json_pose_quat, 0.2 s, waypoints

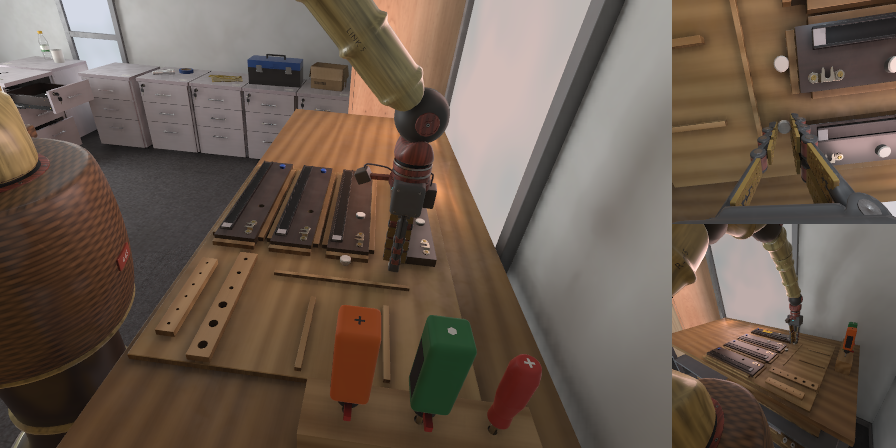R 729 -101 50, 1 0 -100, 36 93 0, 20. Base. Camera 494 -615 487, 18 81 -55, 98 -17 6
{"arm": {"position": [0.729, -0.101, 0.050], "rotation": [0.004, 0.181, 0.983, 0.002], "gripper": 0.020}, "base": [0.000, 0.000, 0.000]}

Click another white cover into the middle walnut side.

{"arm": {"position": [0.721, -0.088, 0.079], "rotation": [0.003, 0.181, 0.983, 0.002], "gripper": 0.010}}
